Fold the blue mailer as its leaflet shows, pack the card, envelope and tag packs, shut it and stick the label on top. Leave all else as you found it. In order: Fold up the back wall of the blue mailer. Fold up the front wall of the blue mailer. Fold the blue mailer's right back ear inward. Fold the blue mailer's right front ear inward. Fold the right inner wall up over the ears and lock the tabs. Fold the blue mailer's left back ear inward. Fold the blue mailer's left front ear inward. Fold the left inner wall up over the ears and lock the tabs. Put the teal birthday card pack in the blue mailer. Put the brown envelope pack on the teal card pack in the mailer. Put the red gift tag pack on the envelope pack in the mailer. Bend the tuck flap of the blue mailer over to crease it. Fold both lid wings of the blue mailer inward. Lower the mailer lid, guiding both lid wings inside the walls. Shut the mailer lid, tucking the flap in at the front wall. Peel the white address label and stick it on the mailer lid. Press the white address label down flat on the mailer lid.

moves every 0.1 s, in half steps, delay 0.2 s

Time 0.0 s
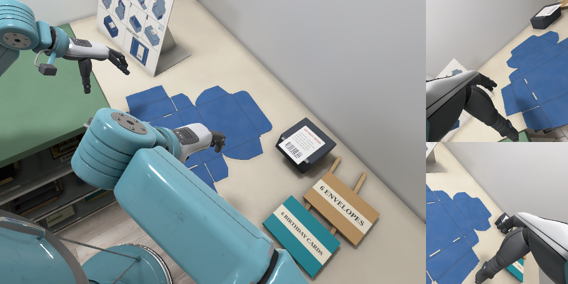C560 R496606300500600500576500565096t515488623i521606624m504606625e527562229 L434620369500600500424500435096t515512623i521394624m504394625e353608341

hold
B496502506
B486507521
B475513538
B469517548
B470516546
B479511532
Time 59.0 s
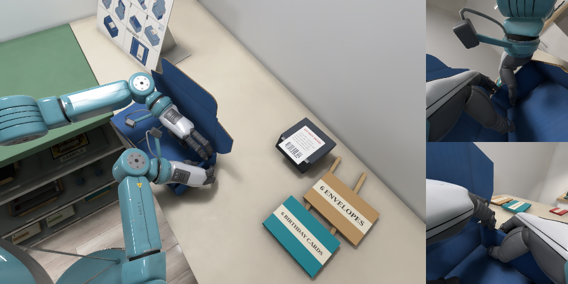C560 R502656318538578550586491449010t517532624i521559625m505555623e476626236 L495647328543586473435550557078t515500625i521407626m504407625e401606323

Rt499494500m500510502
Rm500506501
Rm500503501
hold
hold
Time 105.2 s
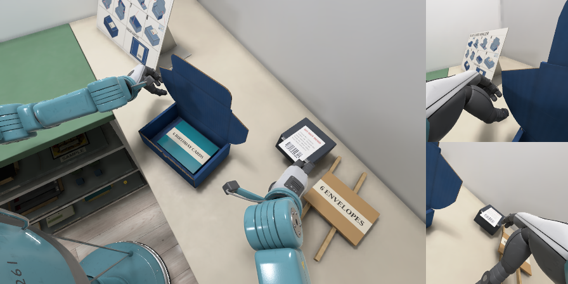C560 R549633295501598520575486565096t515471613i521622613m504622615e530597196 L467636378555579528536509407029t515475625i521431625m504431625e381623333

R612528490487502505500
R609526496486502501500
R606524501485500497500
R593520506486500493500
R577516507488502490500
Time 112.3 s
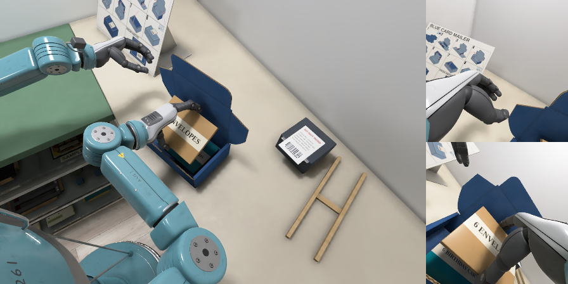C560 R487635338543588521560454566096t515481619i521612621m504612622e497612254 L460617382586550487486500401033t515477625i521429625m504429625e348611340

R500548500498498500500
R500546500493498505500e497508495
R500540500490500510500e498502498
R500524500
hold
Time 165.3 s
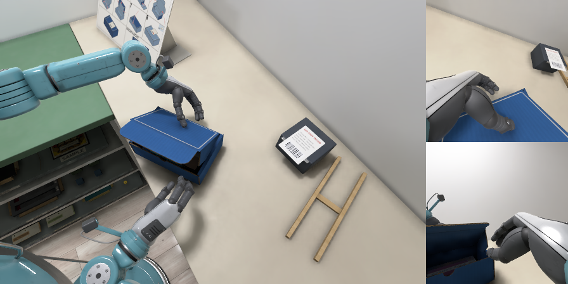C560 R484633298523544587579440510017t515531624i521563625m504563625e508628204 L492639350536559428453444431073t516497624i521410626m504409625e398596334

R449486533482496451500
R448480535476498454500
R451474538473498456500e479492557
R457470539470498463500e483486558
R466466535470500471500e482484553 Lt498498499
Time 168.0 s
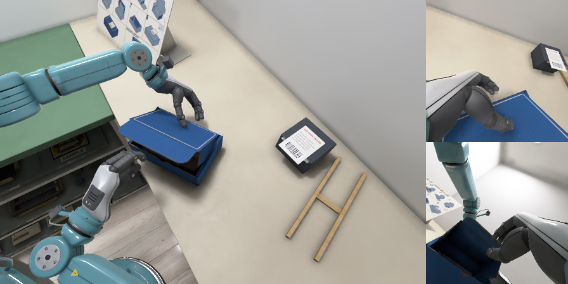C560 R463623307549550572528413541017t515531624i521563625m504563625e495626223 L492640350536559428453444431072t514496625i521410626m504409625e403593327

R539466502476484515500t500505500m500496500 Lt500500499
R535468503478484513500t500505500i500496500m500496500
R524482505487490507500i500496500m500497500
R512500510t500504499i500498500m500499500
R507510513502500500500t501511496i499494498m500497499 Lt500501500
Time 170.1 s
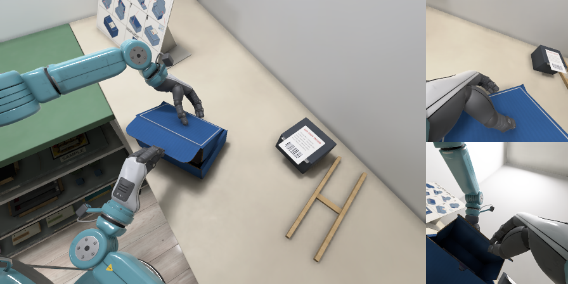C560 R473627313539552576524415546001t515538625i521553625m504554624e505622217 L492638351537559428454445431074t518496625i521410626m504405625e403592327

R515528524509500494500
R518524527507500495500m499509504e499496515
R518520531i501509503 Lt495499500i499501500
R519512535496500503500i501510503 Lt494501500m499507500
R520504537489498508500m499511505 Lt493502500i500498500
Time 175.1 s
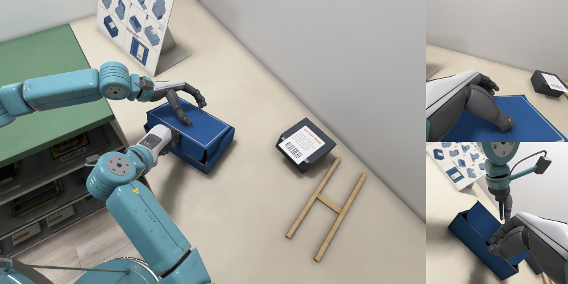C560 R477639326517594530546465582007t515538625i521556626m504562626e502613234 L494634352563566459455488411067t517492625i521410626m504410626e383602329

R510516500542512473500m499511503e482528481 Lt475513493
R509510502527508482500m499507502 Lt481514495
R509506504m499506502 Lt483513496
Rm499505502 Lt484513496
Rm499505502 Lt481512495
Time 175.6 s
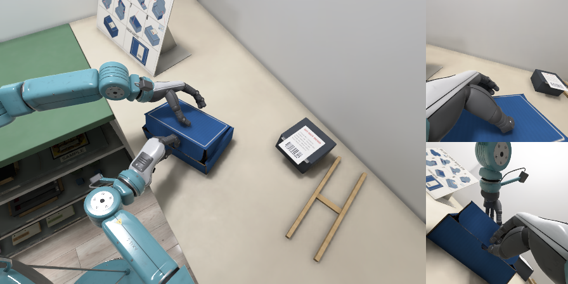C560 R478640326538575555543433561007t515538625i521556626m504563627e499620229 L494634352563566459455488412070t519495623i521410626m504409625e382602329

Rm499504502 Lt481512496
Rm499503502 Lt483512496
Rm499502502 Lt484511497
Rm499503502 Lt486511497
Rm499502501 Lt487511497
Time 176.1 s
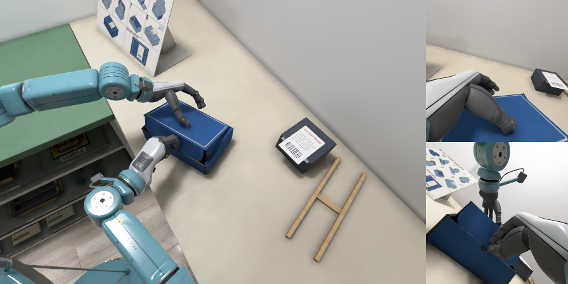C560 R478640326538574555543433561006t515538625i521556626m504559627e499619229 L493635352562566459455488412073t521497623i521410626m504409625e382602329

R507508503500500500500 Lt489511497
Rm500503501 Lt488511497
hold
Rm500503501 Lt487511497
hold
Ri499500499m500502501 Lt487510497
hold
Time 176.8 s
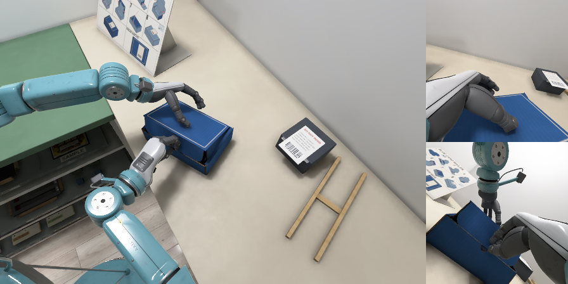C560 R479640326538574555542433561004t515537625i521556625m504557626e499620229 L493636352562567459454488412074t524498622i521410626m504409625e382602329

Rm501502501
hold
Ri501500501m500502501
hold
Rm500501501
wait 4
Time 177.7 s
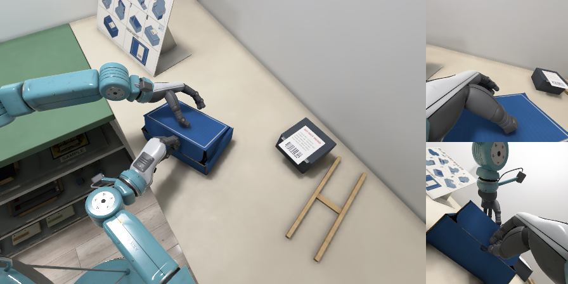C560 R479640326538574555542433561003t515538625i521555625m504556626e499620229 L493636352562567459454488412074t524499622i521410626m504409625e382602329

Ri499501500
hold
Ri500502500
hold
hold
hold
hold
Rm500502500
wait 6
Rm499503502
Ri500502501
hold
hold
hold
hold
hold
Rm500502501
hold
hold
hold
hold
Rm501502500
hold
hold
hold
Ri501502501m500503501
hold
R503504505 L499520494
Ri500503501 L499518494
R504506507m499503502 L499514494
R505506507 L499512494
R505506507i500504501 L499512496
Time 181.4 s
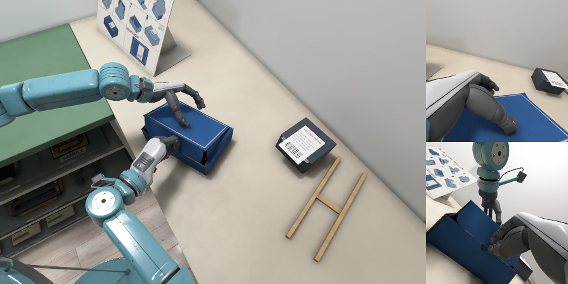C560 R479641326538574555543433561003t515538625i521555625m504555625e499620229 L493636352562567459454488412074t523499622i521410626m504409625e382602329

R507506507 L497510496
L497510496
Rm500504502
hold
hold
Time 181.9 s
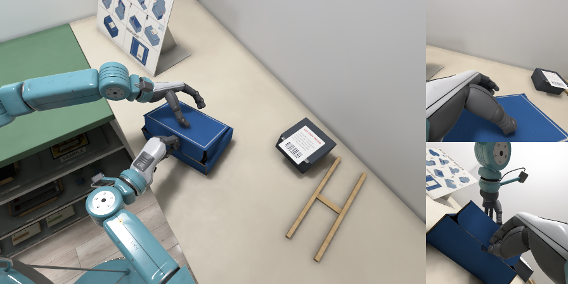C560 R479640326538574555542433561003t515538625i521556625m504555625e499620229 L493635352562567459454489412074t521499622i521410626m504409625e382602329

Ri500504501
hold
hold
Rm500505502
Rm500505502
Rm500505501
Ri501504501
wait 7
Ri500503501m500505503
hold
hold
Rm499505502
hold
Ri500502500
hold
Rm500505501
hold
hold
Ri500501501m500505502
hold
hold
hold
hold
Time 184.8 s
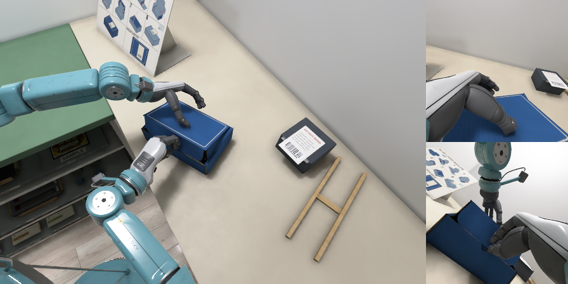C560 R479641326538574555542433561004t515538625i521556625m504556626e499620229 L493635352562567459454489412074t521499622i521410626m504409625e382602329

hold
hold
hold
Ri500501500
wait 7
Rm499506503
hold
hold
Ri500500501
hold
Rm500505502
Ri500501500
hold
hold
hold
Ri500501500m500505501
hold
R505510505
R501516504
R498520502
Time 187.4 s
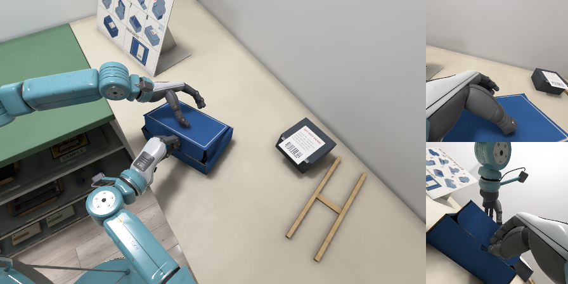C560 R479641326538574555542433561003t515538625i521556625m504555625e499620229 L493635352562567459454489412074t521499622i521410626m504409625e382602329

R498518502
R503512505
R506508509
R508506511i500499500
R509506513
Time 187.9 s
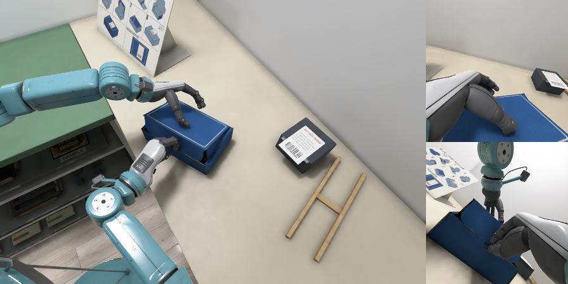C560 R478642326538574555542433561004t515538625i521556626m504557625e498620229 L493635352562567459454489412074t521499622i521410626m504409625e382602329

R511506512
R511506512m500506503
Lt491507498
Lt499505499
Lt500504499
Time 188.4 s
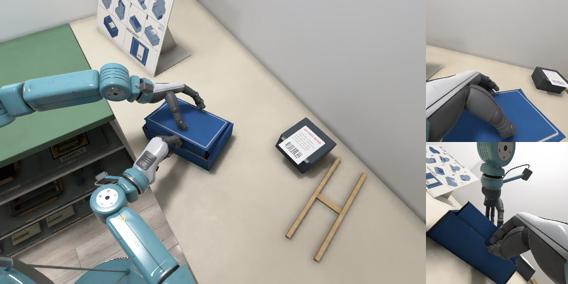C560 R480643328538574555543433561004t515538625i521555626m504557626e498620229 L493636351561568459454488412080t514505621i521410626m504409625e382603329

Rm500502501 Lt497502499
hold
Rm500501500 Lt495500500
Lt497500500
Rm499500500 Lt497500500
Rm499500500 Lt496500500
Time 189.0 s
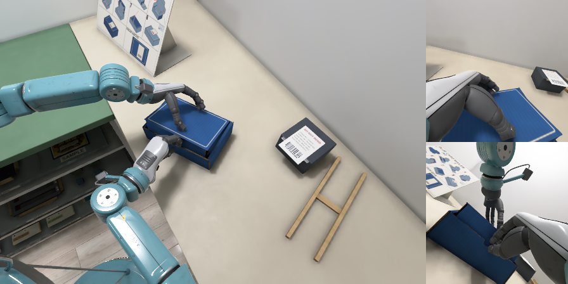C560 R480643328538574555543433561004t515538625i521555626m504558626e498620230 L493636351561568459454489412082t514507621i521410626m504409625e382603329

Lt498500500
Lt496499500
Lt497499500
Rm501500499 Lt501499500
Lt497499500
Lt497498500
Lt498498500
Rm500499500 Lt499497500
Lt501497500
Lt498497500
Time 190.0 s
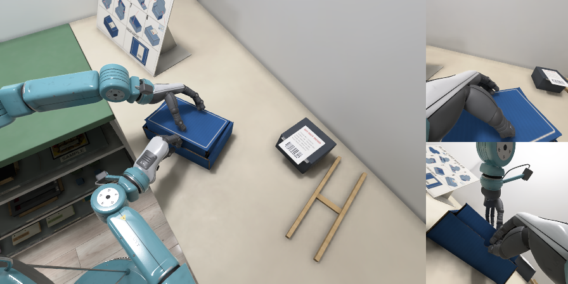C560 R480643328538574555543433561003t515538625i521555626m504556625e498620230 L493636351561568459454489412079t514504621i521410626m504409625e382603329

L500500500502500500500
R499496494 L497506496511500494500t497498500
R498490488 L493512495524500487500t498498500e474520493
R497486484 L491516494527500484500t498497501
R495486485 L492516491527500484500t499497501
R496492489 L492518491525500485500t500498501
L492516491524500487500t498497500
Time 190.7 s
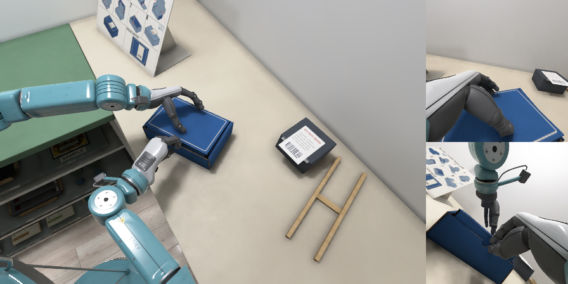C560 R479641326538574555543433561003t515538625i521555626m504556625e499620228 L492638351566568468454504411077t513501622i521410626m504409625e378606328

L495512493516500491500
Lt495497500
Lt497498500
Lt497498500
hold
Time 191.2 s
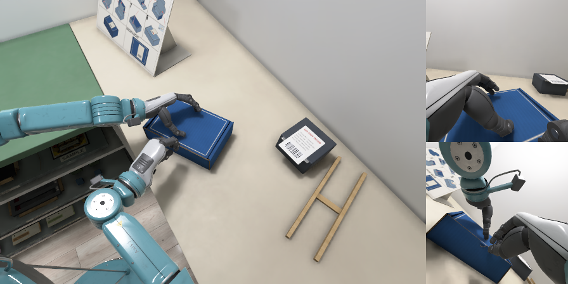C560 R479640325538574555543433561003t515538625i521555626m504556625e499620228 L491640349572566479455522414073t514497623i521410626m504409625e374614323

Lt497498500
hold
R503494495t500496500i500504500m500504501 L502494502t497498500
R506480480t500491500i500510500m500510501 L500464500
R518470468500502500500t500491500m500509500 L498440500502504502500
R533470463500504500500e536488476 L494446499510514510500t502502501
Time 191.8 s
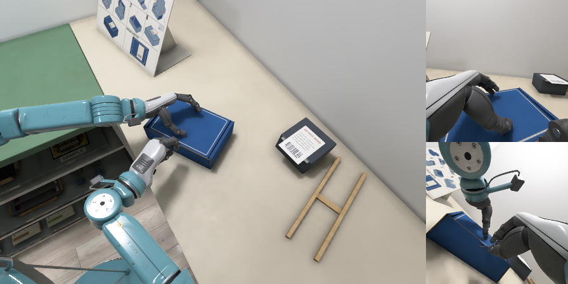C560 R479639324538575555543433561007t515536625i521557625m504558625e499620228 L491640349572567479455522414070t513494623i521410626m504409625e374614323

R552474465500506500500e543484471 L492464502518526517500t502503502
R569474466500506500500i500501500m500501500e547482462 L489472504524538518500t502503501
R577472466500508500500e549482458 L484476509525542515500
R576476471500508500500e545480460 L482482514524540509500
R573480475500506500500e539480462 L483490516523538504500
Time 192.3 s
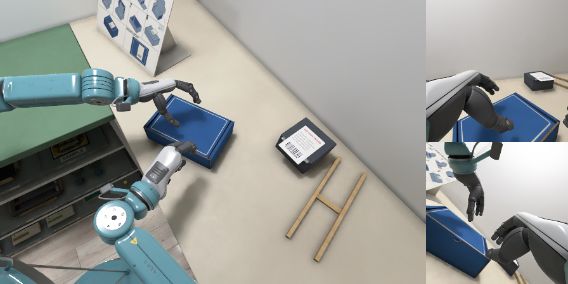C560 R494631313541575553546433559023t515528625i521566626m504566625e512616218 L488628350557578475432528432073t514497624i521410626m504409625e372595334

R571484480500506500500e535480462 L485494517522536500500
R572486482500506500500e532480465 L489496515522534498500e502506498
R570490484500506498500e530478467 L490500510522534496500e506538489
R578492484500508500500e530476465 L487504509525538493500e509548484
R593496484500508500500e529476462 L487504509530542488500
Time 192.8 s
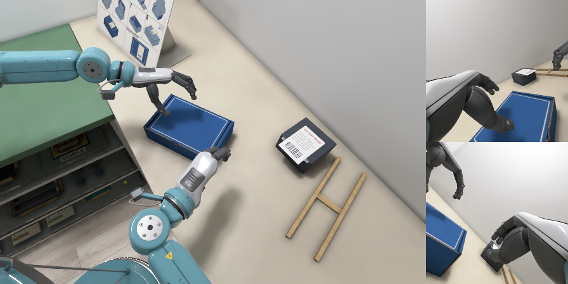C560 R511627308543575551549433557023t515528625i521566626m504566625e520612210 L484627353549583475416538461073t515497624i521410626m504409625e371587337

R599504484500508500500e525478460 L490506502534544485500
R595512487500508500500e520480467 L493508497537540482500
R584516491500508500500 L498508490535534481500
R572522494500508500500 L500508482531526482500
R546518497 L503504485520516488500
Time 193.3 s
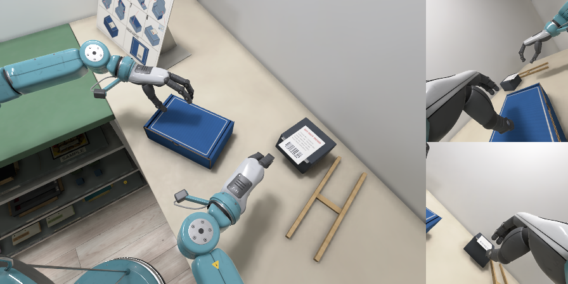C560 R535628304547575547553433553023t515528625i521566626m504566625e527606200 L481628354551584481415553505073t515497624i521410626m504409625e375598333

R518508498 L502502491509506496500
hold
hold
hold
hold
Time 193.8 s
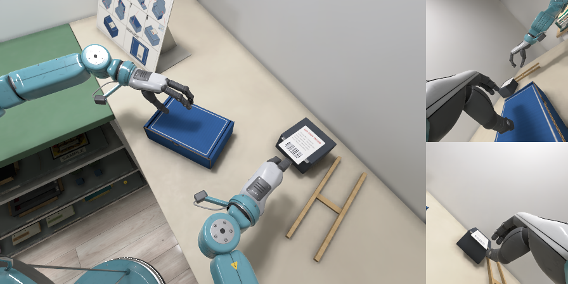C560 R543630304548575546554433552023t515528625i521566626m504566625e528605198 L482629352556582486420557520073t515497624i521410626m504409625e376602331

R500500500
L498500500
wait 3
B506499500
B519497500
B530495500
B533494500
B524496500
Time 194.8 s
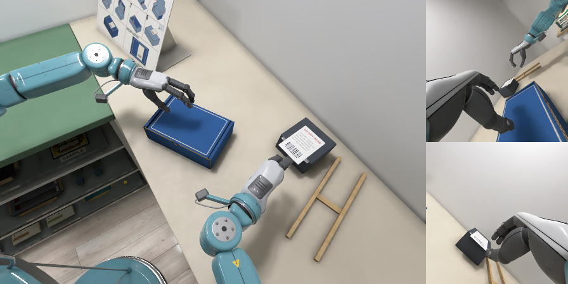C560 R545630306548574546554433551023t515528625i521566626m504566625e530605200 L484628354556582487421557520073t515497624i521410626m504409625e378602333

hold
hold
hold
hold
hold
